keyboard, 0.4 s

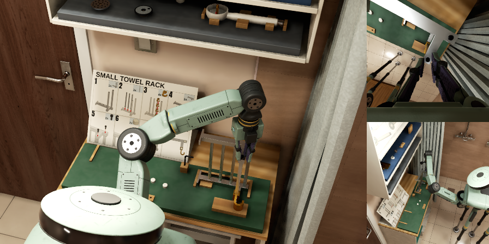R 204 1094 994, 0 100 0, 98 0 19, 17. Base. Camera 1375, 1 69 72, 100 -1 0

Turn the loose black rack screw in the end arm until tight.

> d4 w3 q49
